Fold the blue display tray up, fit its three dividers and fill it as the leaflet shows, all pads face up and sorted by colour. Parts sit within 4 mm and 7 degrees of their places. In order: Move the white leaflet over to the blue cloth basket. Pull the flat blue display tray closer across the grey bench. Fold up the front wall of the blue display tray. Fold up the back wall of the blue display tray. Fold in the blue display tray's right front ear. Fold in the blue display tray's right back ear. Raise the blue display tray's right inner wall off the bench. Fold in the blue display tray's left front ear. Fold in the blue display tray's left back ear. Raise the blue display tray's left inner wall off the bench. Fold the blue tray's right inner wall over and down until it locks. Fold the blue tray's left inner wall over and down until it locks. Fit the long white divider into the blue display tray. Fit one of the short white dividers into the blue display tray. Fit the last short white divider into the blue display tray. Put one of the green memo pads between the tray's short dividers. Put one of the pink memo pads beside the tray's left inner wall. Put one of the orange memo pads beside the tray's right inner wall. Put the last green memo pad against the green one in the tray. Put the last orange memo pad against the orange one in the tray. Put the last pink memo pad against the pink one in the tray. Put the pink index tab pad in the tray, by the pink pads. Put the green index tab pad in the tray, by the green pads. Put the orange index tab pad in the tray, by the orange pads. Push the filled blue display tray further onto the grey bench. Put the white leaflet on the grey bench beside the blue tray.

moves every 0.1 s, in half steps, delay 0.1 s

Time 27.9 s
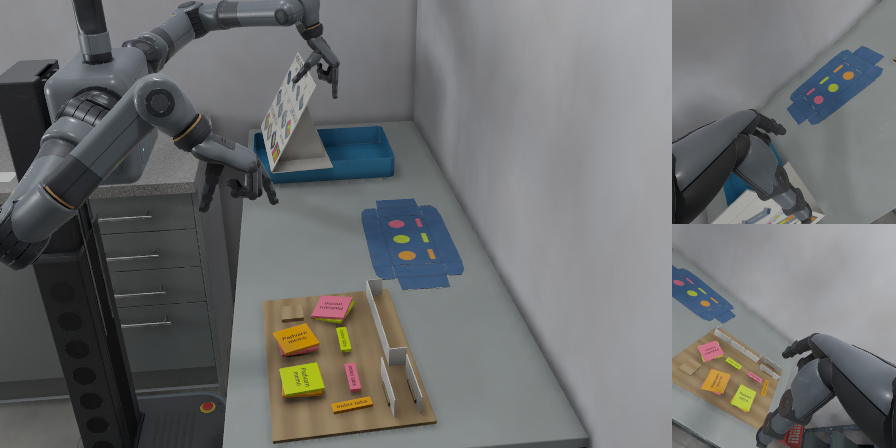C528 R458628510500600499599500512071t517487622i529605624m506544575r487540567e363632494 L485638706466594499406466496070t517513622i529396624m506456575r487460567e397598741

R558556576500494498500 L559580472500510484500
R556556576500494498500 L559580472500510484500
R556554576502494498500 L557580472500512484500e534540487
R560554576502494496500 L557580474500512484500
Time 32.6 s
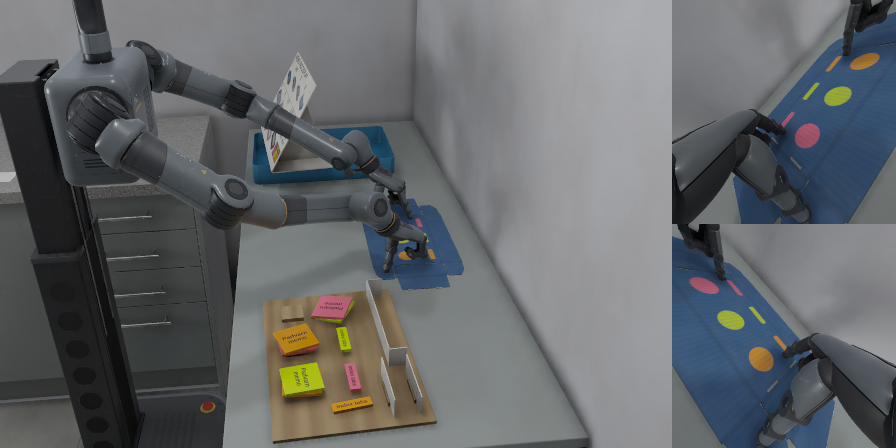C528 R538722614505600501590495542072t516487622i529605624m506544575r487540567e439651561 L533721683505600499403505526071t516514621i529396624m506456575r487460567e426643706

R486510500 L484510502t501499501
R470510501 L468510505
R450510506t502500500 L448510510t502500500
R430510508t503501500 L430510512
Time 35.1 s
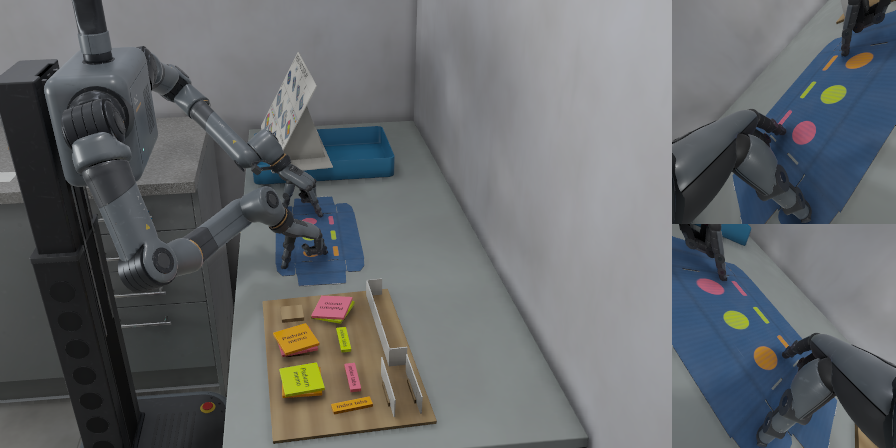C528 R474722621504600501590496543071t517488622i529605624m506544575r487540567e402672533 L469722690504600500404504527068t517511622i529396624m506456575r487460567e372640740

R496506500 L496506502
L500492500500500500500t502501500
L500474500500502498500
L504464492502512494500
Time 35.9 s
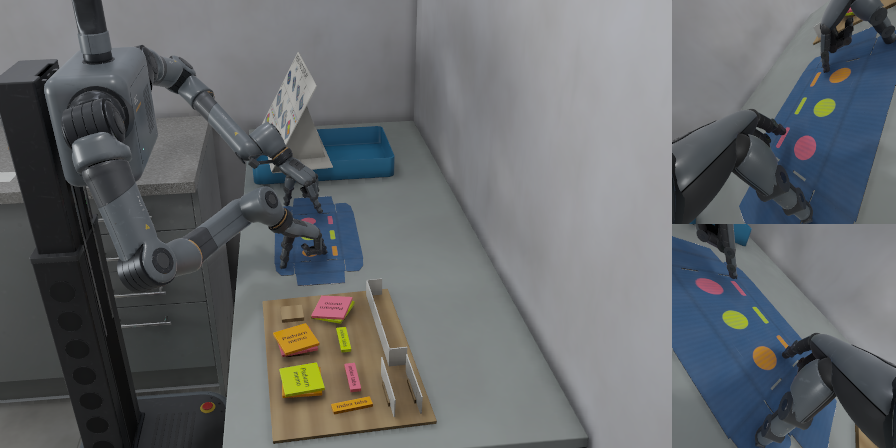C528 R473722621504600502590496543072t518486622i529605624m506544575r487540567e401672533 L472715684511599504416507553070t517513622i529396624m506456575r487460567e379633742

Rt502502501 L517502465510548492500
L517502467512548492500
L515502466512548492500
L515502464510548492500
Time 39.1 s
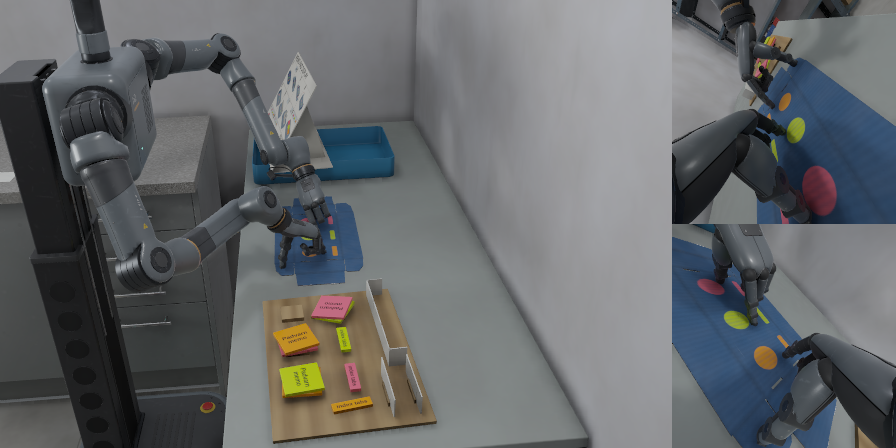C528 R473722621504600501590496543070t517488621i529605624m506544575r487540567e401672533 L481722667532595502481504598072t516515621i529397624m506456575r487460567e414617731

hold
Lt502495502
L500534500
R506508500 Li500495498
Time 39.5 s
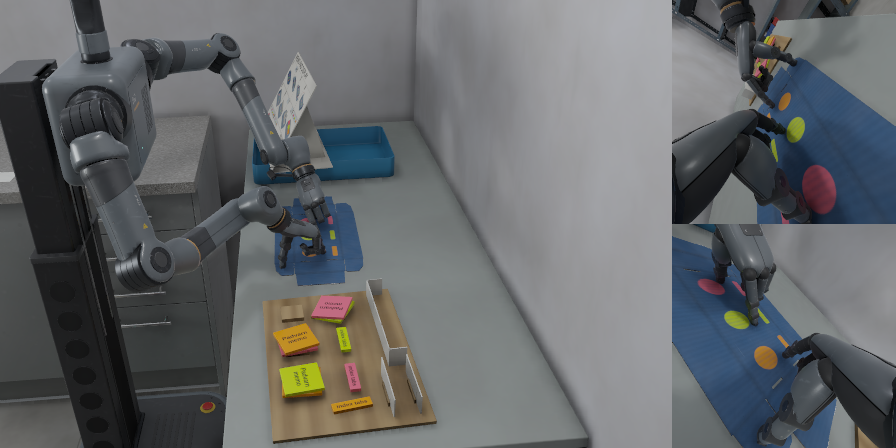C528 R473722621504600501590496543070t517488621i529605624m506544575r487540567e401672533 L481722667532595502481504598071t516513622i529395624m506456575r487460567e414617731

hold
Rt504504501
hold
Lt502496501
R506496500t501514503i499490501 Lt503496501i501497498
R506480500t500517499i499485501
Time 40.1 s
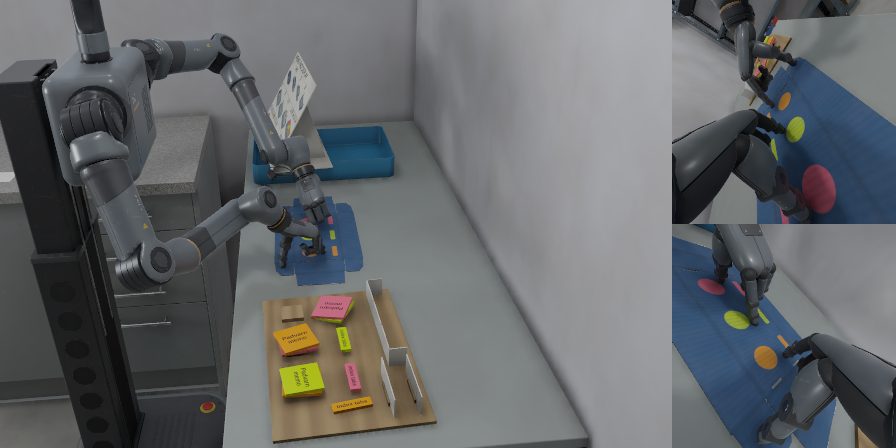C528 R472721621504600502590496543065t519492622i529602624m506544575r487540567e401672533 L481722667532595503481503598072t517514621i529394623m506456575r487460567e413617731

R500472504504502498500t498517492i498485497
R490474510506502498500i499487490 Lt503495502
R482484517508504498500t500504493i500494494 L500532500508502504500
R475496521508504498500t500503493i500496493 Lt503494502
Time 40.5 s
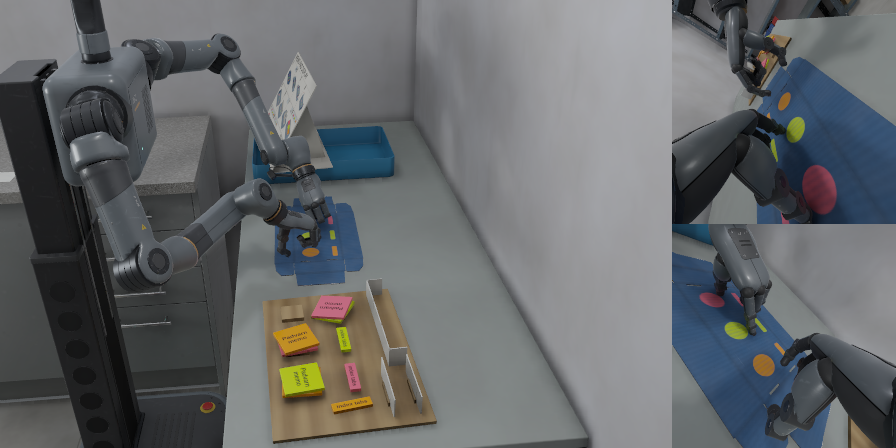C528 R470716624506600506591492541038t517510615i527583617m506544575r487540567e399673533 L481722667532595503481503598072t517514621i529395624m506456575r487460567e414617731

R473506523510504498500t500502500i500499500
R473508525512504498500t500508499i499491498m500500498r500500498 Li500496498
R471508525510504500500t500501499i500498498m500500501r500500499 Lt502493502
R471508523510504500500t500506497i500495498m500500499r500500499
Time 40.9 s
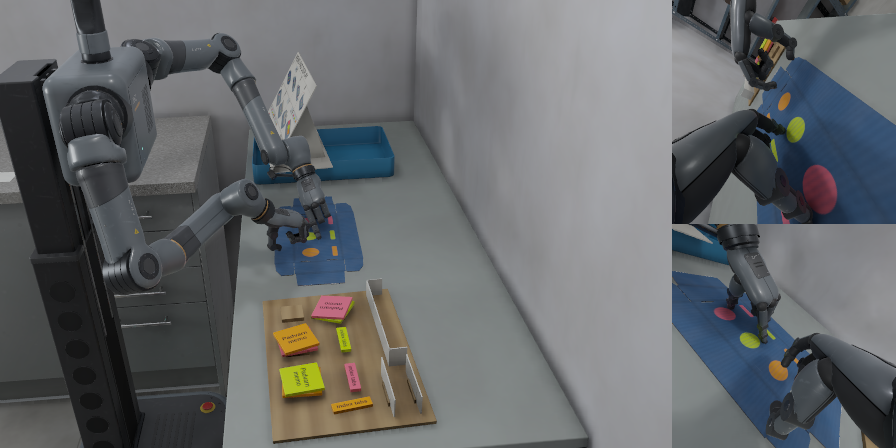C528 R462716629508599513592488537029t517515613i527577615m506544574r487540566e392676535 L481722667532595503482503598072t517514621i529395624m506456575r487460567e414617731

R473510525510504498500t500509497i499492498m500500497r500500497
R475514525510504498500t500498500i500502500m500500501r500500501 Li500496498
R480520517508504500500t500500501i500500499m500500499r500500501e478506507 Lt502492503i500495498
R492532508506502500500t500492500i501507498m500500502r500500503 Li500495497
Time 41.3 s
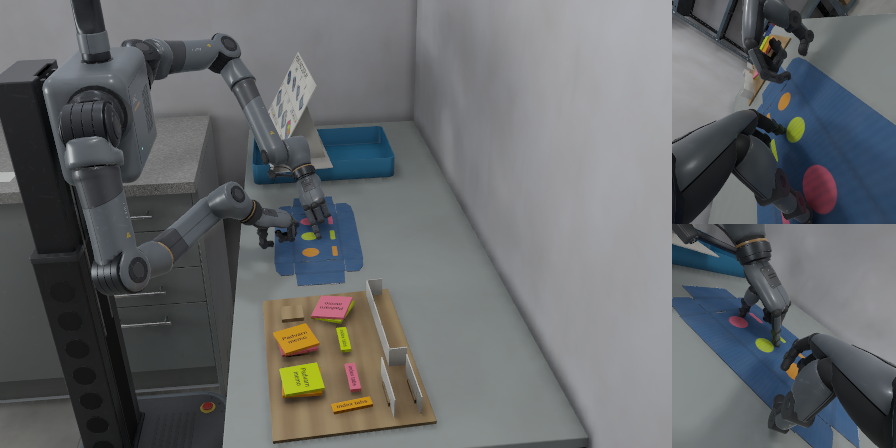C528 R456718634510598519593484533027t517517611i527576614m506544574r487540566e386678538 L481722667532595503482503598072t517514621i529395624m506456575r487460567e414617731

R502534502r500500501 Li501494497
R506524500t500496499 Lt502492502
R506516498
R506514498 Li501494497
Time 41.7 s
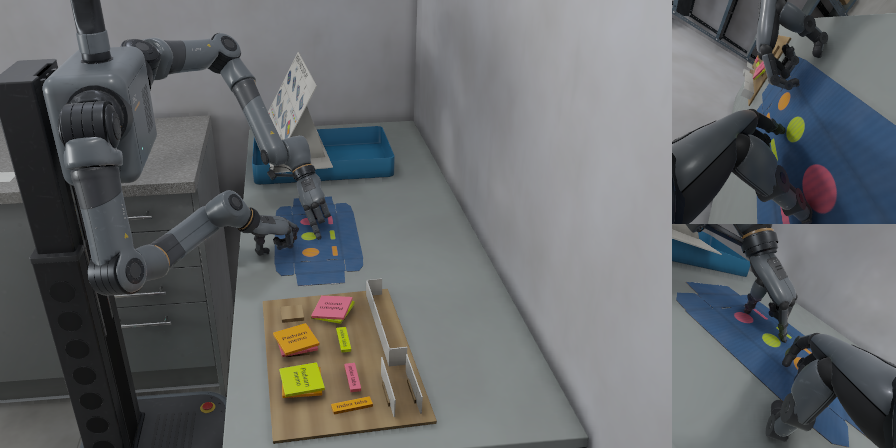C528 R455724635511597520593483533033t517513610i527580612m506544574r487540567e384678538 L481722667532595503482503598071t517513622i529394623m506456575r487460567e414617731

R506512500 Li501494497
hold
Li501493497
hold
Lt502494501i501493496
Li501494497
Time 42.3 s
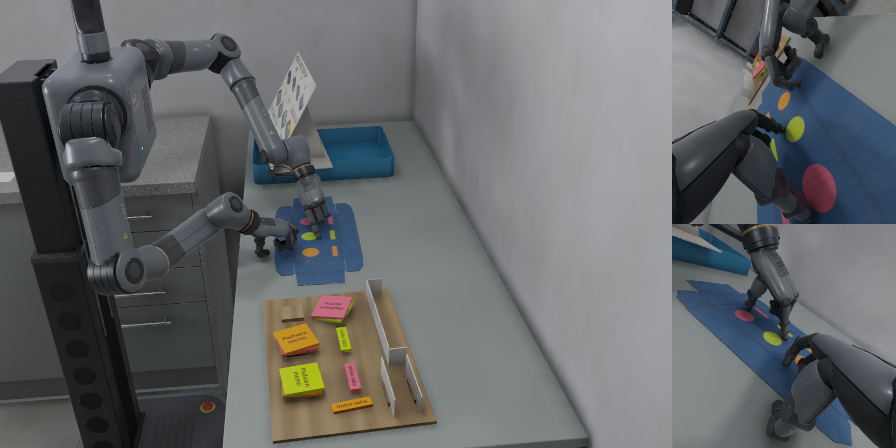C528 R455724635511597520593483533033t517513610i527580612m506544574r487540567e384678538 L481722667532595504481502598072t517513622i529393623m506456575r487460567e414617731

Rt500499501
Lt502495501
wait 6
Rt501499501 Li500495497
Lt501496500
Lt501496501
Lt501495501i500495497
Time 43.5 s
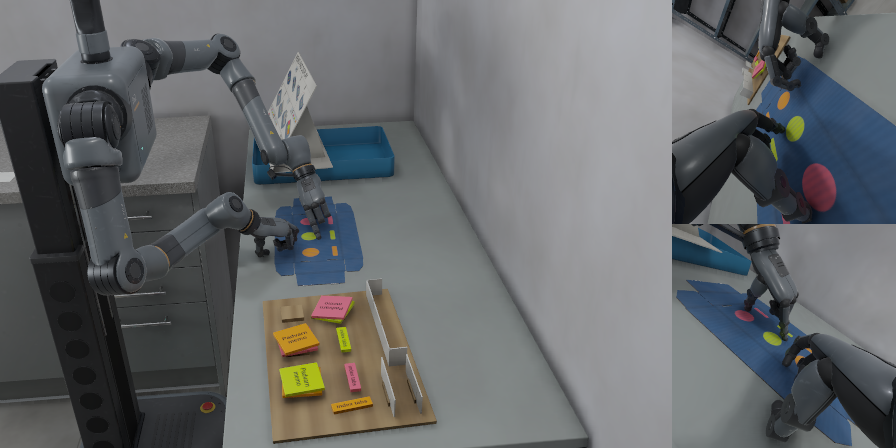C528 R455724635511597520593483533033t517513610i527580612m506544574r487540567e384678538 L481722667531595504481502598072t517513621i529393623m506456575r487460567e413617731

Lt501494502
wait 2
Rt500499502
hold
Lt502495501
Rt500498501 Li501494497
Li501494497
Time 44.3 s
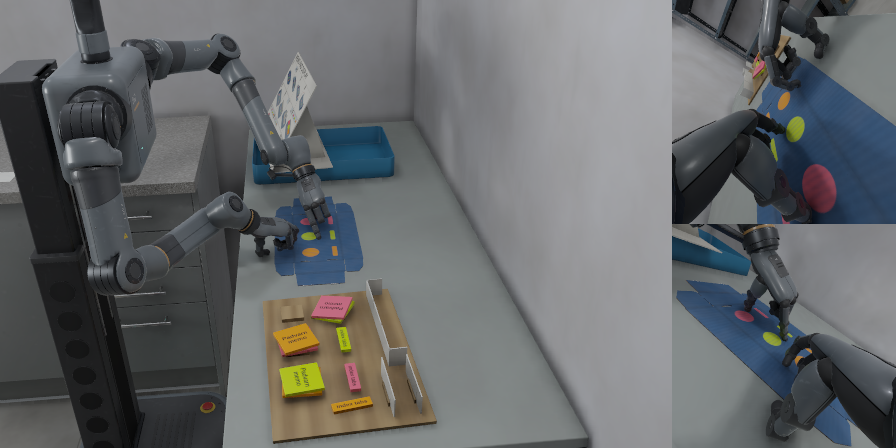C528 R455724635511597520593483533033t517513611i527580612m506544574r487540567e384678538 L481722667531595504481502598072t517513621i529393623m506456575r487460567e413617731

Lt502495501i501494497
hold
Lt502494502
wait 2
Lt502494501
Rt501498500 Lt502495501
hold
Lt502494502i501494497
R506508498
R512508500t500498501
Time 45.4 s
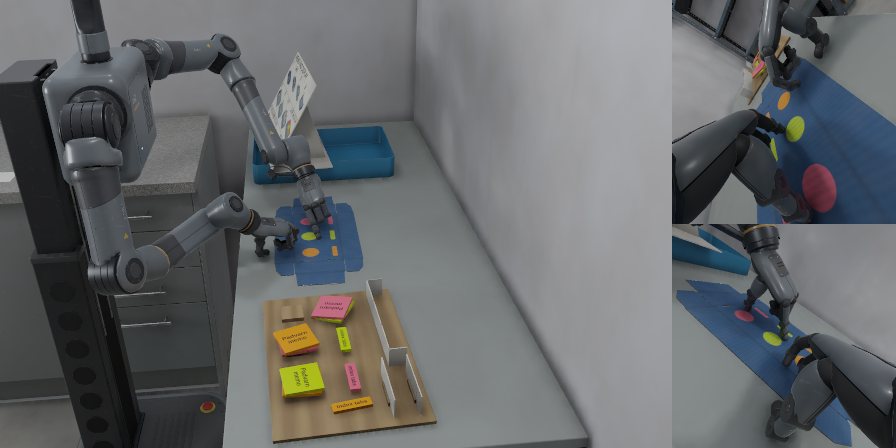C528 R455724635511597520593483533034t518512610i527580612m506544574r487540567e385678538 L481722667531595504481502598072t517513621i529393623m506456575r487460567e413617731

R520506499 Lt502494501
R522506499 Lt502495501
R518508499t499500501
R516508500 Lt501495501
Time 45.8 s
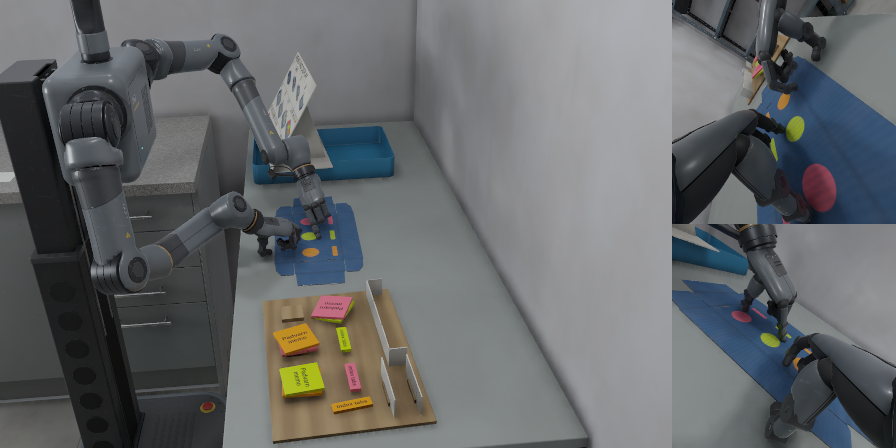C528 R458724635510597520593483533035t518511610i527580612m506544574r487540567e386678539 L481722667531595504481502598072t517513621i529393623m506456575r487460567e413617731

R516508498t499501500
R514508498
Li501494497
hold
Rt499501501
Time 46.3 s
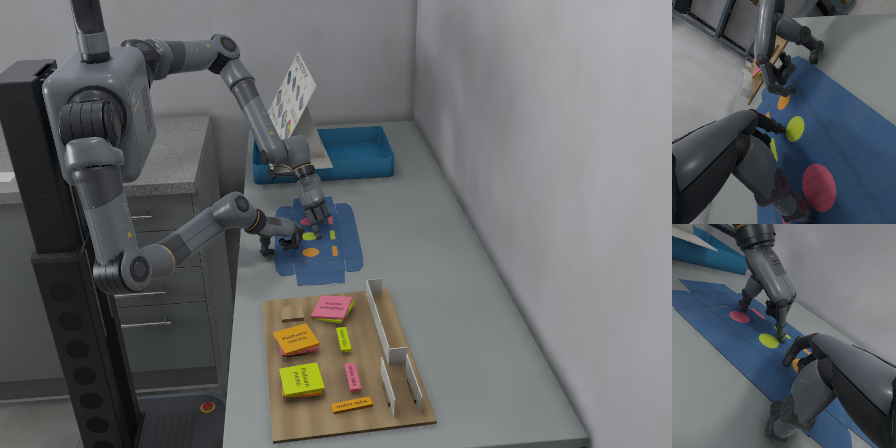C528 R459724635510597520593483533034t518512611i527580612m506544574r487540567e387678539 L481722667532595504481502598072t517513621i529393623m506456575r487460567e413618731

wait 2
R514508500t498502500
R516506500
R516504498
R516502498 L500534498
R516500498t498503499
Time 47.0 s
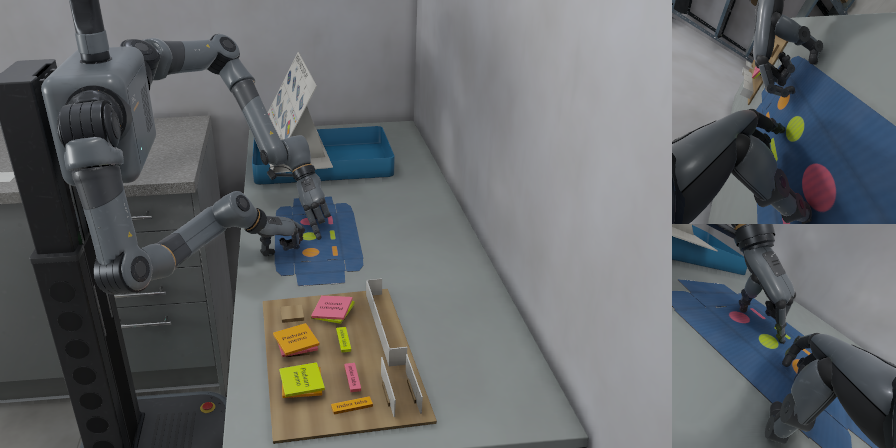C528 R459724635510597520593484533035t517511611i527580612m506544574r487540567e387678540 L481722667532595504481502598072t517513621i529392623m506456575r487460567e413618731

R516498500t498504499
R516494500
R518490499t499505498
R520488499
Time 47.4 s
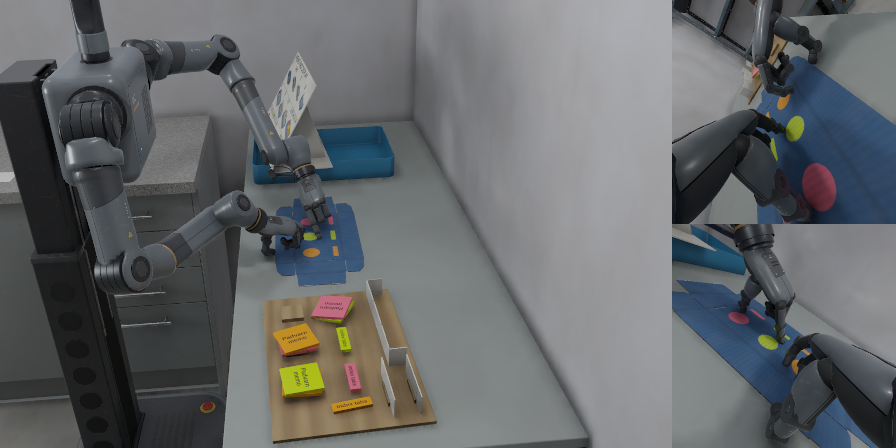C528 R460723635510597520593483533035t517511611i527580612m506544574r487540567e388678539 L482722667532595505481502598072t517513621i529392623m506456575r487460567e413618731

R520486501
R520484501t500506497 L496536500i501495497
R522482503 Li501496497
R526478503e522496499 L494536500
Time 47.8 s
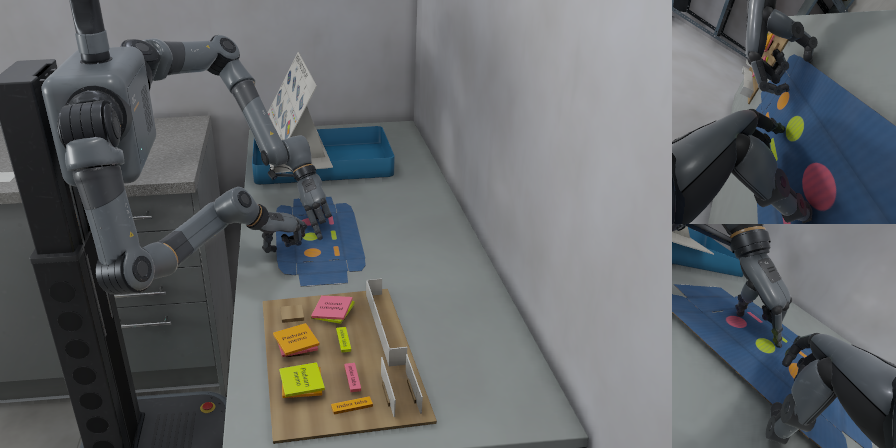C528 R461720635510597520593483533034t517512611i527580612m506544574r487540567e389678539 L482722667532595505480501598072t518512621i529392623m506456575r487460567e413619731

R524480503t500501500
R526480501t500497501
R530482501 Li500496498
R538486503
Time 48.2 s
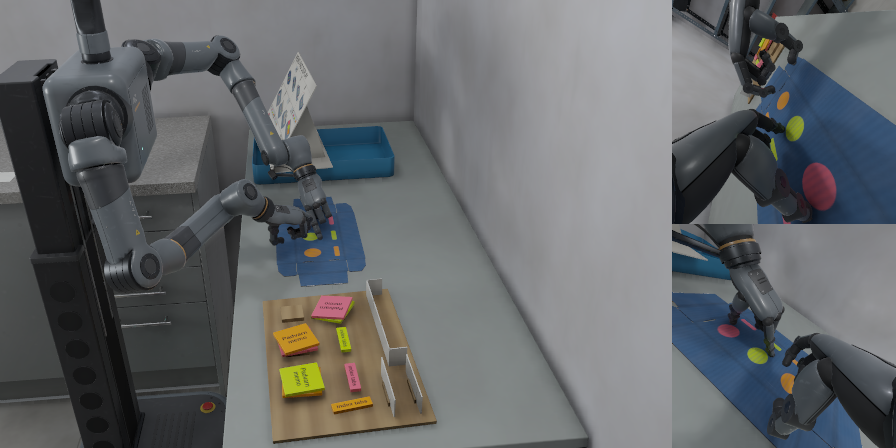C528 R466715636511597520593483533032t517514610i527580612m506544574r487540567e394677540 L482722667531595505480501598072t518512621i529392623m506456575r487460567e413619732

R544492503
R550498502 Li500497498
R550508502 Lt500496501
R544516503
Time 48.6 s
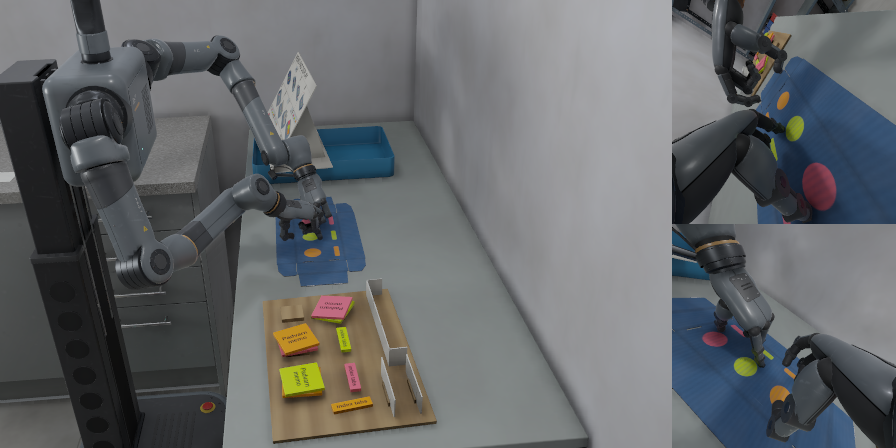C528 R475713636511597520593483533033t517513610i527580612m506544574r487540567e400676542 L482722667531595505480501598072t518513621i529392623m506456575r487460567e413619732

R536520503
R528520503
R522518501 Lt499495501
R516512500
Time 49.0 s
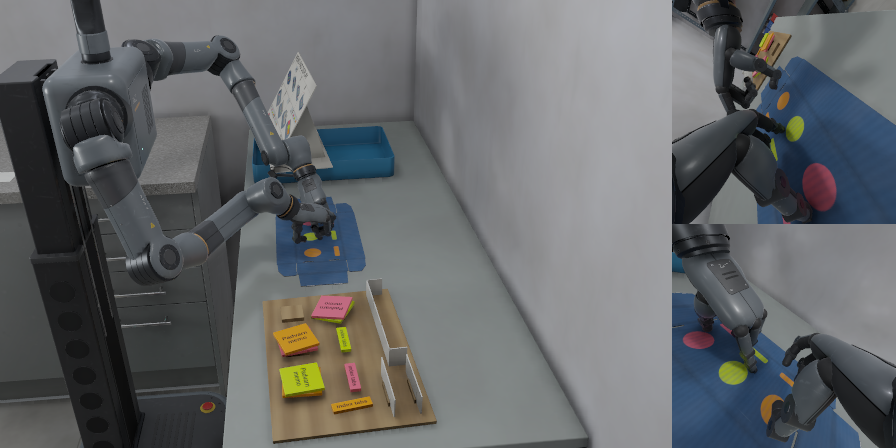C528 R481716637510597520593483533033t517513610i527580612m506544574r487540567e403676545 L482722667531595505480502598072t517513621i529392623m506456575r487460567e413619732

R510508500 Li500497498
hold
hold
hold
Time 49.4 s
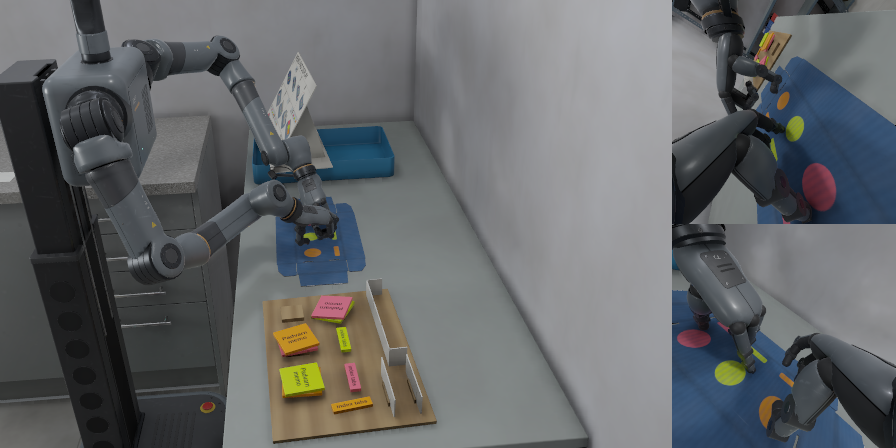C528 R482717637511597520593483533033t517513610i527580612m506544574r487540567e403676545 L482722667531595505480502598072t517513621i529392623m506456575r487460567e413619732

hold
R506504500
R510508500
hold
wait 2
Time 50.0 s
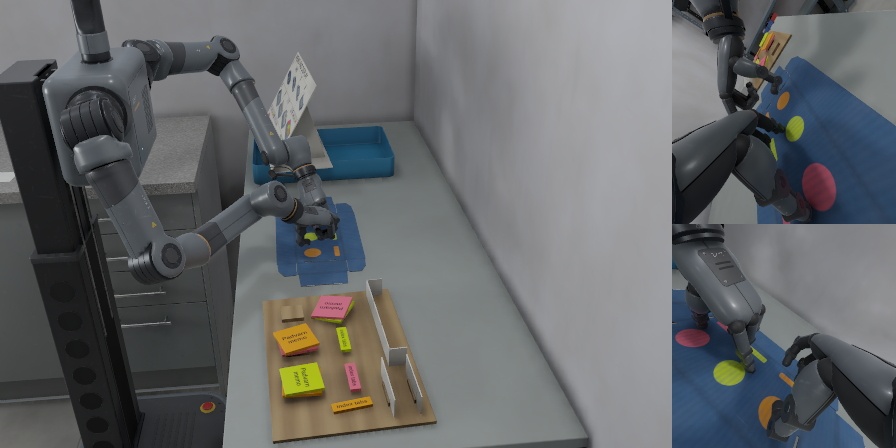C528 R482718637511597520593483533033t517513610i527580612m506544574r487540567e403676545 L482722667531595505480502598072t517513621i529392623m506456575r487460567e413619732

R504478500e510494492 Li500498499
R500454500e514490488
R482454499
R462468497
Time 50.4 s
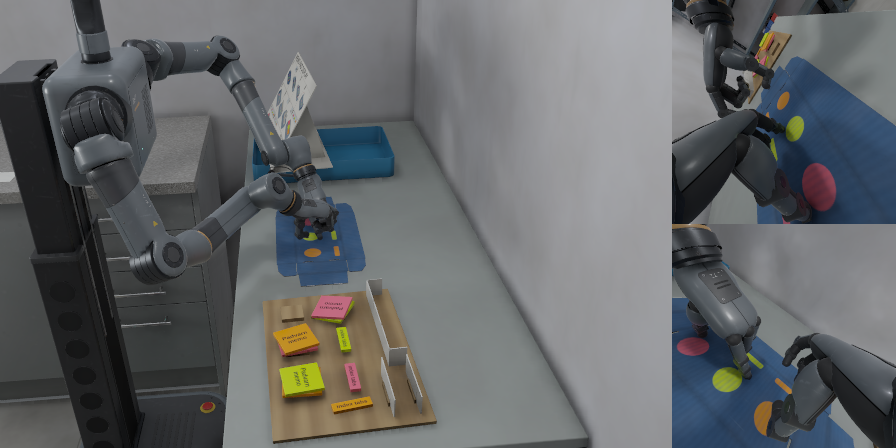C528 R480710636511597521593483533033t517513610i527580612m506544574r487540567e404675543 L482722667531595505480502598072t517513621i529392623m506456575r487460567e413619732

R442490496
R430508494
R426518494
R432522496
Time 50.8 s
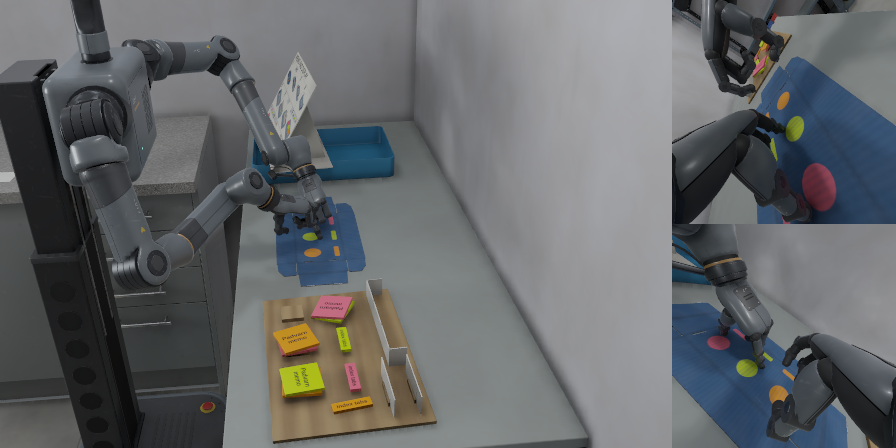C528 R465709635511597521593482533033t517513610i527580612m506544574r487540567e393677539 L482722667531595505480502598072t517513621i529392623m506456575r487460567e413619732

R450534498e464504487
R472546499
R492552500
R502552502
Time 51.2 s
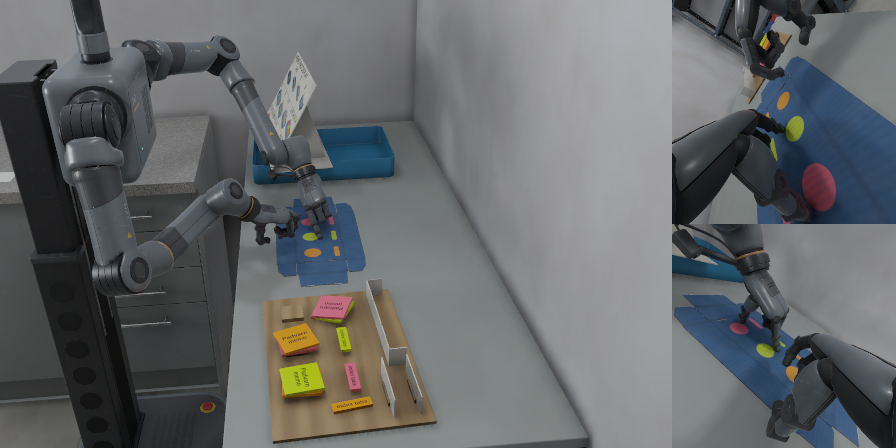C528 R456717635511597520593483533033t517513610i527580612m506544574r487540567e387678537 L482722667531595505480502598072t517513621i529392623m506456575r487460567e413619732

R506542502
R508530500
R508522500 Li500499499
R508516500 Li500499499
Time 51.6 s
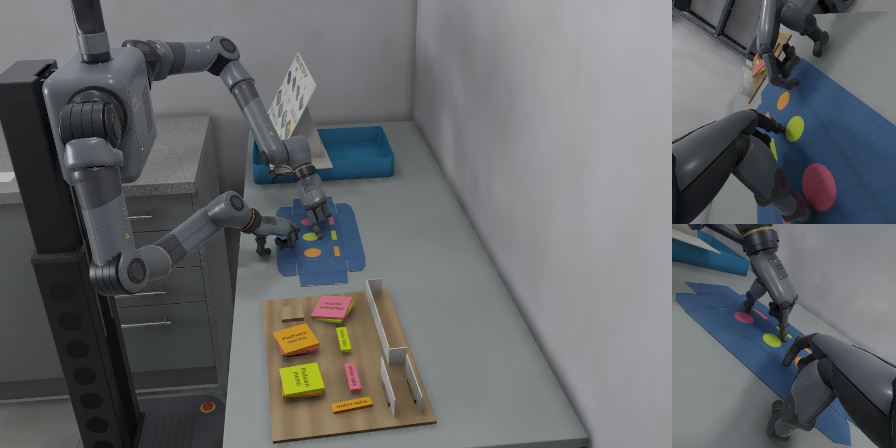C528 R456724635511597520593483533033t517513610i527580612m506544574r487540567e385678538 L482722667531595505480502598072t517513621i529392623m506456575r487460567e413619732

Li500499499
R506508500t501499501
hold
hold
hold
Li500498499
Rt501499502
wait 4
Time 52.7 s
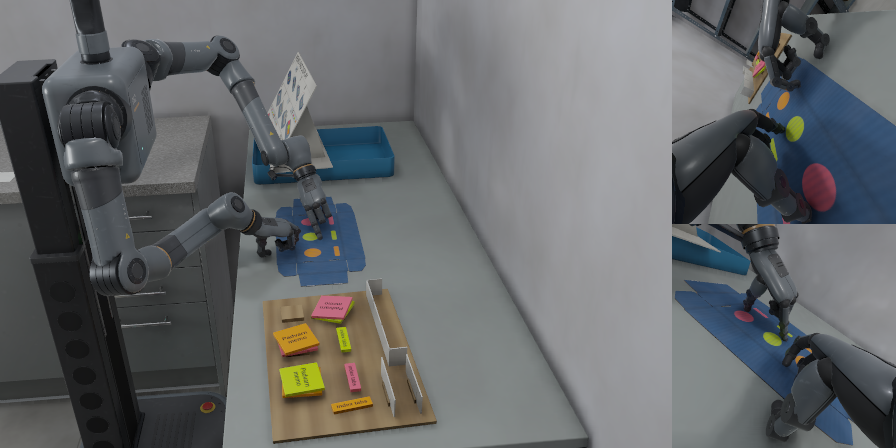C528 R456724635511597520593483533033t517513610i527580612m506544574r487540567e386678538 L482722667532595505480502598072t517513621i529393623m506456575r487460567e413619732

hold
Rt501498501
hold
R508510500
R516508502
R522508501
R522508501
R518508501t499499501
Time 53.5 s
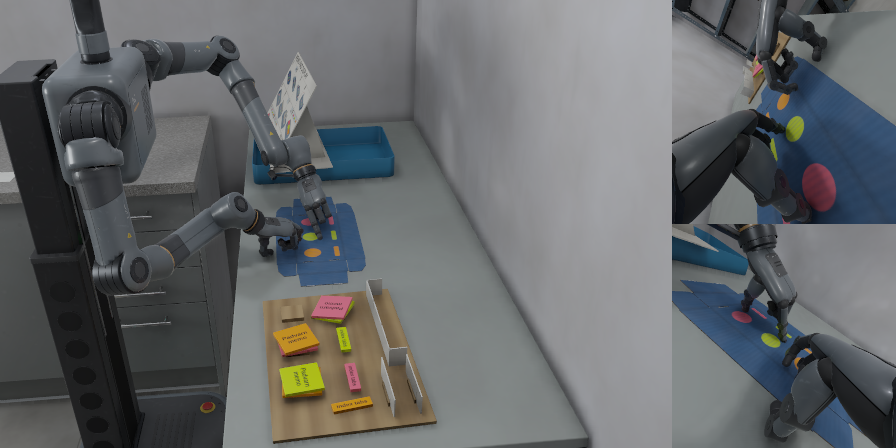C528 R459724635510597520593483533034t519512610i527580612m506544574r487540567e387678539 L482722667532595505480502598072t517513621i529393623m506456575r487460567e413619732

R516508500
R516508500t498500501
hold
hold
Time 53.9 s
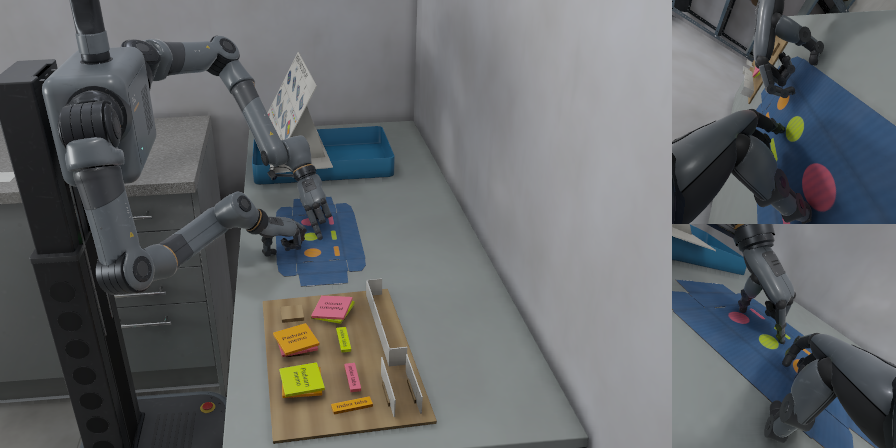C528 R460724635510597521593483533035t518511611i527580612m506544574r487540567e388678539 L482722667532595505480502598072t517513621i529393623m506456575r487460567e413619732

Rt498501500
hold
R514510500
R520508499t498501500
R520506499
R518504499t497503500
R518502499t497504499e510496498 L494538502
